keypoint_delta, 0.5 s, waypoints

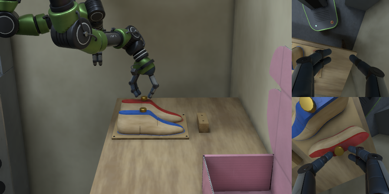R -18 547 1564, -3 100 5, -89 -5 45, 37, tips 0 -27 145, 12 27 147, -12 27 147. L -216 444 1717, 0 100 -1, -11 1 99, 44, tips 0 31 146, 12 -30 146, -12 -30 147. Base. Camera 669, -1 34 94, 100 2 0

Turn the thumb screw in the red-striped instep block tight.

R497504506505499548506503426t500500500i500500500m500500500 L500500500500500504501500495t500501500i500500500m500500500 B500500500
